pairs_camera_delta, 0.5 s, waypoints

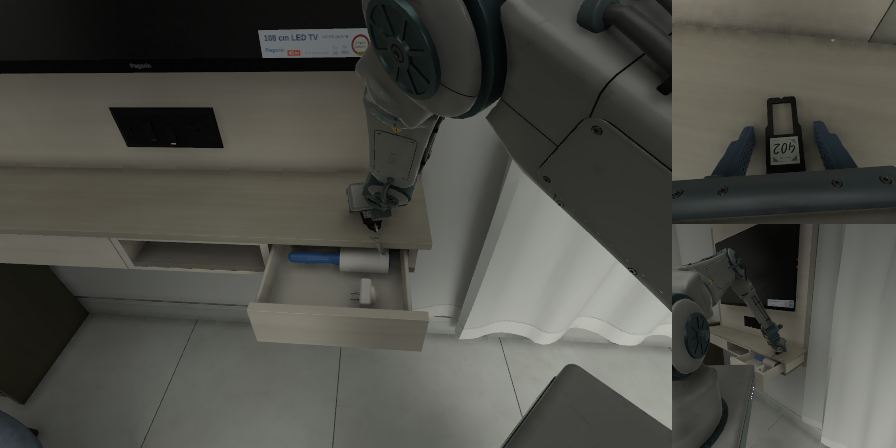R 71 -39 749, -7 15 99, 99 -13 9, 62. Camera 1229, -4 -75 -66

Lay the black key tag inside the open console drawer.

position x=-1 y=+1 z=+1 rotation rx=-0.2 ry=-0.1 rz=-0.1 grip=-34
